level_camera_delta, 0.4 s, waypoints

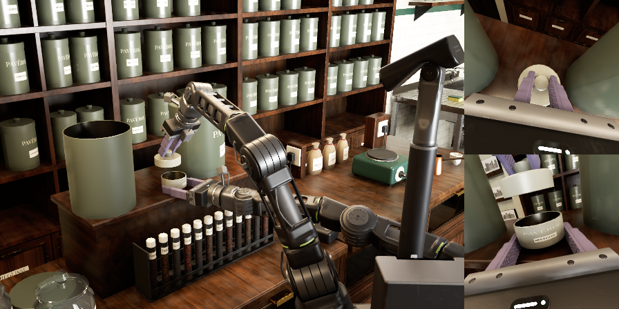R -188 634 1499, -86 1 51, 51 0 86, 78. L -209 518 1508, -43 79 43, 70 0 71, 27. Camera 907, 0 33 94, 100 0 0

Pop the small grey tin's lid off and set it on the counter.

R499501502500500501524 L440505521500485501473
